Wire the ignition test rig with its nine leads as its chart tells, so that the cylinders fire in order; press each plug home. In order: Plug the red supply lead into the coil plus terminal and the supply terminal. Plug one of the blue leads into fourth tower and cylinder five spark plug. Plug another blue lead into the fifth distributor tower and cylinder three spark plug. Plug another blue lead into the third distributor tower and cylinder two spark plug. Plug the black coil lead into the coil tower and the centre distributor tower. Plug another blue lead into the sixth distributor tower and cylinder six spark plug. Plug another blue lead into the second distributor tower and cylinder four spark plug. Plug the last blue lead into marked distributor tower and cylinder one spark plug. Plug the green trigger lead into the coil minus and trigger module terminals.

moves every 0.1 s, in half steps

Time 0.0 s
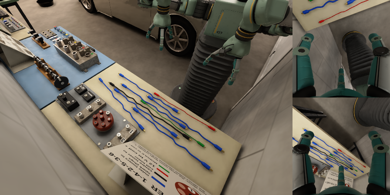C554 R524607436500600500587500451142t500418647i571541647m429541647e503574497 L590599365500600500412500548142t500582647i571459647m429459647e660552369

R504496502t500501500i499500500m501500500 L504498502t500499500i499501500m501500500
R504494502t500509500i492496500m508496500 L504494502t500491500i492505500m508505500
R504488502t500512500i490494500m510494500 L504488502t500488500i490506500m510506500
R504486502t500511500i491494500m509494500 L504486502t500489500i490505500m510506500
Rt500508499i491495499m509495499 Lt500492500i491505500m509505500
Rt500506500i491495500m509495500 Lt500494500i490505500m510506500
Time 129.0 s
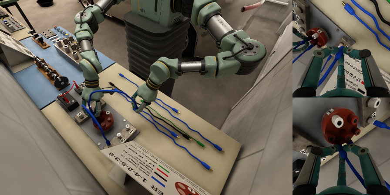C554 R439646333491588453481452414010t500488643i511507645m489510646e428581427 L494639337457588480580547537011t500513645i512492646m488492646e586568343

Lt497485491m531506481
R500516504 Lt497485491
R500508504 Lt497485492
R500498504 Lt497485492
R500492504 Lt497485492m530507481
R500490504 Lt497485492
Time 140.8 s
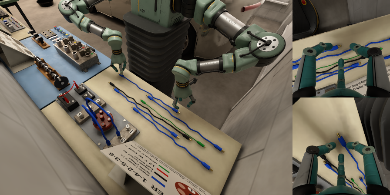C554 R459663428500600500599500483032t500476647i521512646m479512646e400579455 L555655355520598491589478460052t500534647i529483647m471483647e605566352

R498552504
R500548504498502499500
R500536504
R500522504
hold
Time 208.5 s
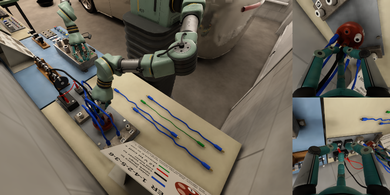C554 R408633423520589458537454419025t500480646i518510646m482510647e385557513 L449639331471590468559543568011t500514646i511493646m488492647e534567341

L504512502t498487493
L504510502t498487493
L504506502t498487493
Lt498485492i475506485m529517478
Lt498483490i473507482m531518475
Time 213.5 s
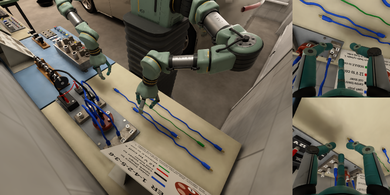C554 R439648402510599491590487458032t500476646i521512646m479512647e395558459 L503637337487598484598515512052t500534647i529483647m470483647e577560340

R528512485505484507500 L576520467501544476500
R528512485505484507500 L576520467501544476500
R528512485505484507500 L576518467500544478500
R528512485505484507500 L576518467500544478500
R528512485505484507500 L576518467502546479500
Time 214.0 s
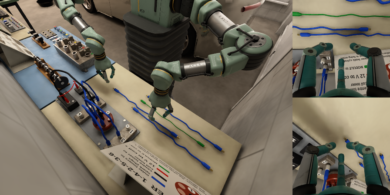C554 R445651399505600496595494469032t500476646i521512646m479512647e401559450 L519642330499599488598498480052t500534647i529483647m470483647e586561342

R528512485503486506500 L576520467500546478500
R525514486503486506500 L574520467500546478500
R525514486502488505500 L574520467500544478500
R527516487503490504500 L574520467500544478500
R525518486503492504500 L576522467502540479500
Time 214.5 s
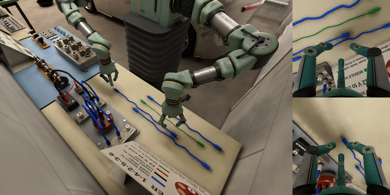C554 R450655395502600499597498478032t500476646i521512646m479512647e407561442 L535647322511599487585484449052t500534647i529483647m470483647e592562345

R525520486 L575528469500536482500
R525520486501496503500 L575536469501528485500
R524520488501496503500 L569540473498520490500
R518512491 L548530482
R508506497500498500500 L525516491499506497500
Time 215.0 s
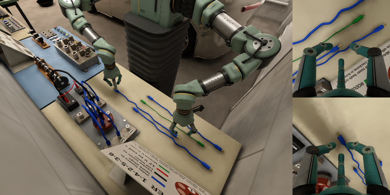C554 R455659392500600500598500481032t500476646i521512646m479512647e412565436 L549655316517597485573478436052t500534647i529483647m470483647e598565348

hold
hold
hold
hold
hold
hold
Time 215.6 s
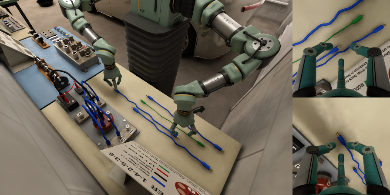C554 R455659392500600500598500481032t500476646i521512646m479512647e412565436 L550655316517597485573477435052t500534647i529483647m470483647e598565348

R500496504 L500496504
hold
hold
L498494504
hold
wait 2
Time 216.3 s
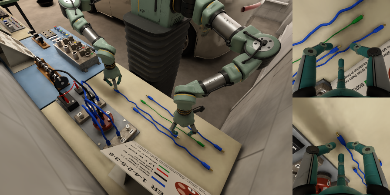C554 R455659392500600500598500481032t500476646i521512646m479512647e412565436 L549655316517597485573477435052t500534647i529483647m470483647e598565348

R499520502500498500500
R498542504499496502500
R498556504
R498554504499496502500
R498550504
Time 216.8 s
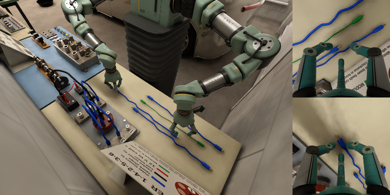C554 R455667392500600500599500483032t500476646i521512646m479512647e413571436 L549655316517597485573477435052t500534647i529483647m470483647e598565348

R498544504
R500528504
hold
R500504504
Rt500504500i497499500m503499500
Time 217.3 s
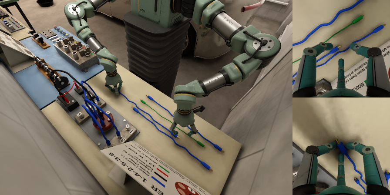C554 R455672392499600500599500484031t500476646i520512646m480511646e414576436 L550655316517597485573477435052t500534647i529483647m470483647e598565348

Rm504498500 L499498502
Rt500504500i497498500
Rt500504500i497498500m504498500
Rt500504500i497498500m503498500
Rt500505500m503498500
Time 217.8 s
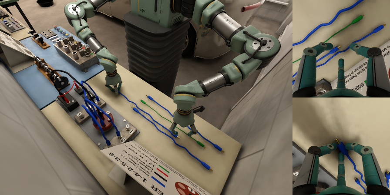C554 R454672392499600500599501483023t500480647i517510646m484510646e414576436 L549655316517597485573477435052t500534647i529483647m470483647e598565348

Rt500505500i501500500m504498500
Rt500504498i494497497m506497497
Rt500512493i483490490m516491490
Rt500519488i473485482m525486482
Rt500518489i472485481m525487482
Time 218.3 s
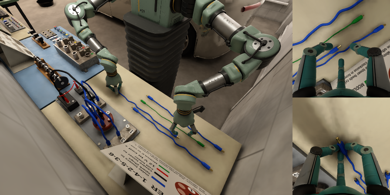C554 R455672392500600500599500484013t500488643i517509645m488504644e414576436 L549655316517597485573477435052t500534647i529483647m470483647e598565348

Rt500514493m524491485
Rt500511494i473487483m523495486
Ri473485483m518501491
Rm518502491
Ri473484482m519502491
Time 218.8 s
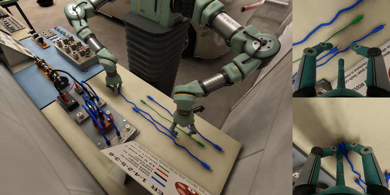C554 R454672392500600500599500484009t500490642i516510645m492500641e414576437 L549655316517597485573477435052t500534647i529483647m470483647e598565348

hold
R501496503i473483482m520503491
R506466497496498498500
R514428491496498495500
R524394481491498491500t501509495i471481478m520504490
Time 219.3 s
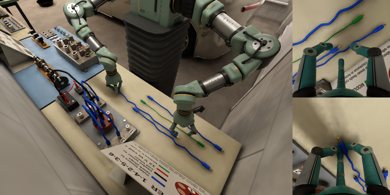C554 R455668391500600499599499484008t500491642i518510646m493501642e414573436 L549655316517597485573477435052t500534647i529483647m470483647e598565348

R531384476489496487500
R538384470484496483500t501508496i471482479m519504490
R543388466481494481500
R545388465480494478500t501508496i470483478m519505491
R545390462480494478500t501507496
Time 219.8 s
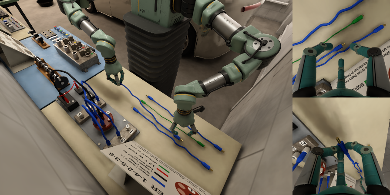C554 R463645384512599488598487488008t500491642i519509646m493502642e410560438 L550655316517597485573477435052t500534647i529483647m470483647e598565348

R545390462480494478500
R546390463480494478500t501507497i469483477m519506491
R546390463477494479500t500512493i471485481m517492487
R546390463478494477500
R545390462477494479500 L497502501
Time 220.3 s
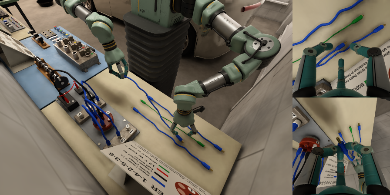C554 R474622375528593474595470496008t500491642i518510646m493501641e409552439 L549655316517597485573477435052t500534647i529483647m470483647e598565348

R544394464480494478500 L496506500499498502500
R532422474485494485500 L494510499
R518456487 L494510499
Ri473482481m518495488 L496508500
hold
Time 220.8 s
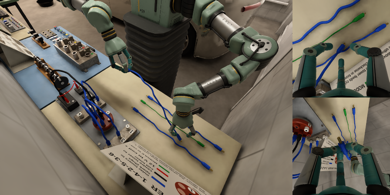C554 R480608370537587467592461502008t500491642i517510646m493500641e409549439 L548657315517597485573478436052t500534647i529483647m470483647e596566347

hold
hold
hold
Ri473482481m519496488
L499498502498498499500
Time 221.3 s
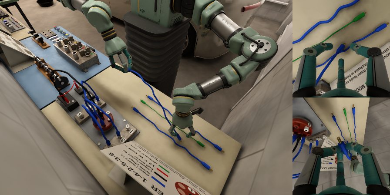C554 R480608370537587467592461502008t500491642i518510646m493500641e409549439 L548658315517597485573478436052t500534647i529483647m470483647e596566347

L497510496496500495500
L494528490491502491500t500497500i498501500m502501500e463512485
L490540488489504490500t500495499i495503499m505503499
L489542492490502493500t500498500i499501500m502501500
Ri473481481m519497488 L488538501494502495500t500494498i494504498m507504498
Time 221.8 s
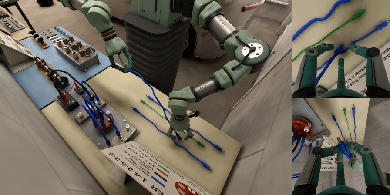C554 R480608370537587467592461502008t500491642i518510646m493501641e409549439 L547663313521596480572471436045t500531646i526485646m473485646e590568345

L489532508t500499500i500500501m501500500
L491522509
Lt500502501m498499501
Li501499500
hold
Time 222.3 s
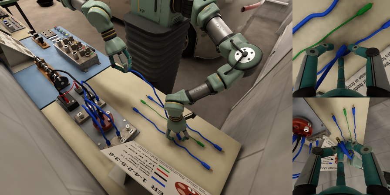C554 R480608370537587467592461502008t500491642i519509646m494501641e409549439 L546668313522595479571469436043t500530647i526485647m474485646e587571344

Lt500498500i497502500m502501500
Lt500495500i495503500m504502500
hold
Lt500495500i495503500m504503500
Lt500495500i495503500m504503500
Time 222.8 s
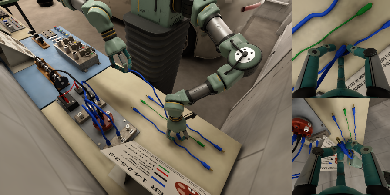C554 R480608370537587467592461502008t500491642i519509646m494501641e409549439 L546668313522595479571469436034t500524647i521488647m478487647e587571344

L501496503t500495500i495503500m504503500
Ri472482480m518498489 Lt500495500i495503500m504502500
Lt500495500i495503500m504502500
Rt500511493i470485481m517493488 Lt500495500i495503500m504502500
Lt500501500i499501499m504502500
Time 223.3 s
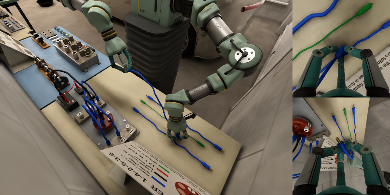C554 R480608370537587467592461502008t500491642i519509646m494501641e409549439 L546668313522595479571469436020t500517647i515491648m484491647e587571344

Lm504502500
Lm504503500
Lm505503500
Lm505503500
Ri473483481m518495488 Lt500497499i497501499m503501498
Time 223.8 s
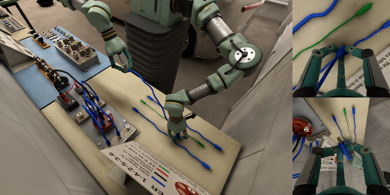C554 R480608370537587467592461502008t500491642i517510646m493500641e409549439 L546668313522595479571469437017t500520647i515492647m489494647e587571344

Lt500489495i486507493m512507492
Lt500481491i477512486m520512485
Lt500480490i476513484m523513483
Ri473482481 Lt500485492i480511487m520510487
hold
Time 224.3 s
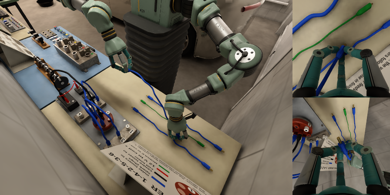C554 R480608370537587467592461502008t500491642i518510646m493500641e409549439 L546668313522595479571469437012t500516646i513493646m490496645e587571344

hold
R490538515501502498500 L492464511
R482580526 L485432519501498503500
R474614536 L480404526502498505500
R473620538500502500500 L477400531505496507500
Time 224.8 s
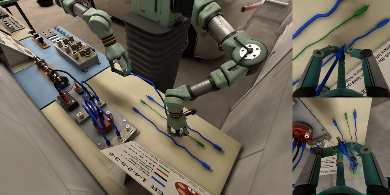C554 R478618372538587467592461501008t500491642i518509646m493500641e406556442 L544660315521596479572471437012t500516645i513493645m490496645e590567345

R472622537500502500500 L473400533507496508500m520509487
R472622537500504500500i474482481m518496488 L471400534507496508500t500483491i478513484m523510484
R472624537 L470402536510496507500t500481490i475515482m525512482
R472622537503502499500 L469402538509496509500t500479488i473516479m528513479
R474618536503502499500 L468404540509494509500
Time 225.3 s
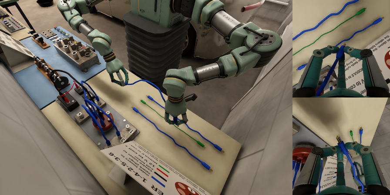C554 R471644380537587467592460499008t500491642i518509646m494500641e403576449 L538640322515598485575479438011t500516645i513493645m491496645e594560346

R476610533e501556523 L468404540509494509500e498460499
R482596526500502500500e505562525 L468404540509494509500
R485580519 L472408537509496509500
R493564514 L481434528
R495548509t500509495i479485487m513496492
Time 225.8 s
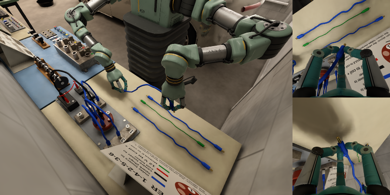C554 R468665384538587468592460498008t500491642i518509646m494500641e404589455 L531622330509599491578487439011t500516645i513493645m491496645e595552346

R497530505t500503499i493495497m505499498 L496486507t500482490i476514483m525510483
Rt500499500i501500500m499500500 Lt500486493i481511488m520507488
Rt500498500i501501500m498501500
Rt500497500i502501500m497502500 Li480511487
Ri501501499m498502500
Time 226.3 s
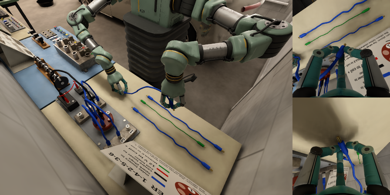C554 R467669385537587468592460498014t500488642i521510647m491501641e405592456 L531620330509599492579488439011t500516645i513493645m491495646e595552346

L500496504502500501500
hold
hold
hold
R501494503t500496500i503502500m495504501
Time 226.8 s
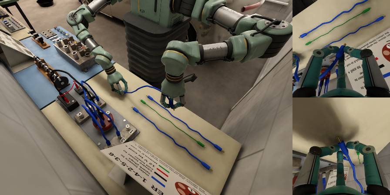C554 R467669385537587468592460498016t500487643i522511646m490502641e405592456 L531620330509599492579489439011t500516645i513493645m491495646e595552346

R496480507502502501500t500489502i505504500m489508503
R491466513503504504500t500491503i503503501m490508504
R487458516506510505500t500486503i507505501m486510504
R492462516511514510500t500489502i504503500m489508502
R498468512518520514500t500491501i503502500m492506501 Li480512487m521507487
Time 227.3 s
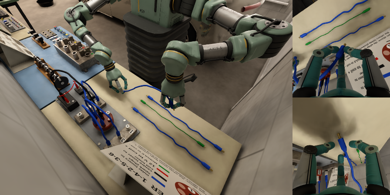C554 R465663386533589469592463492045t500470646i529516647m475513646e403587455 L531620330509599492579489439011t500516645i513493645m491495646e595552346

R504476509520524517500
R505482507526530520500
R508486506526532523500
R508488506526532523500
R508488506526532523500
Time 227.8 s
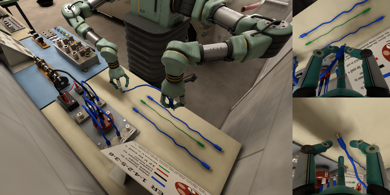C554 R466660388515597480593479468051t500466646i529517647m471516646e408578444 L531620330509599493579489439011t500516645i513493646m491495646e595552346

R508488506528534524500
R506488505528534524500
R508488506528534524500
R506490505528532524500
R508490506526532523500 Li479511486m521507487
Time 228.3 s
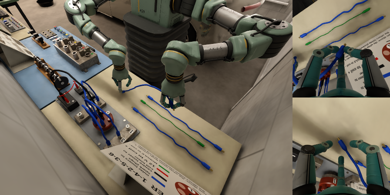C554 R467659389495600499583503445051t500466646i529517647m471516646e420569430 L531620330509599492579489439011t500516645i513493646m491495646e595552346

R506490505525530522500
R504492505518522516500
hold
hold
L498496504
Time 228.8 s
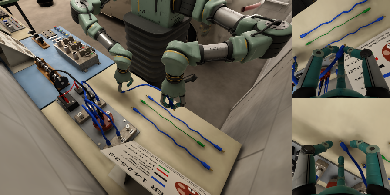C554 R467658390486598512573519435051t500466646i529517647m471516646e429565423 L531620330509599492579489439011t500515645i513493646m491494646e595552346

hold
R501496503
R501498503
R498512499500502500500
R496530495t500502500i498499500m502500500 Lt500487493i478512485m521507487
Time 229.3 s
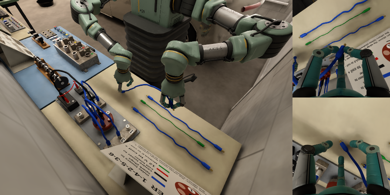C554 R467658390486598512573519435051t500466646i529517647m471516646e429565423 L531620330509599492579489439011t500515645i513493646m491494646e595552346

R497540492502502501500t500504499i494497498m505498499
R501540489t500501500i498499500m501500500
R506536489t500505499i493496498m506496499
R510530489t500513496i485491494m515491494
R510520494t500501500i499499500m501499500
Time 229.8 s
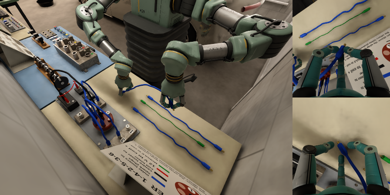C554 R468666387486598514573520434033t500474645i520512644m479512644e433573422 L531620330509599492579489439011t500515645i513493646m491494646e595552346

Ri506503502m495503502
R502502501t500493503
Ri505503502
Lt501488494i477511485
Rt500503500i498500500m502499500
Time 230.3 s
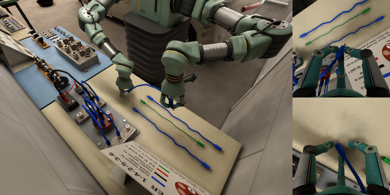C554 R468668386485598513573520434044t500470647i526515647m474515646e434574422 L531620330509599492579489439011t500515645i513493646m491494646e595552346

Rt500506500i495498500m504498500
hold
Rt500505500i496497500m504498500
Rt500506500i496497500m504498500
Ri496497500m504498500
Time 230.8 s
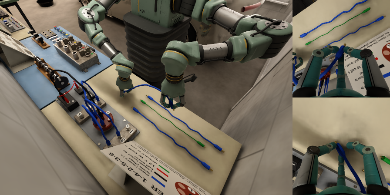C554 R468668386485598513573520434031t500478647i521512647m479512646e434574422 L531620330509599492579489439011t500515645i513492646m491494646e595552346

Rt500506500i496498500m504498500
Rt500506500i495498500m504497500
Rt500506500i495498500m504497500 Lt501488494i476512484
Rt500500499i496497500m504497500
Ri496497500m504498500
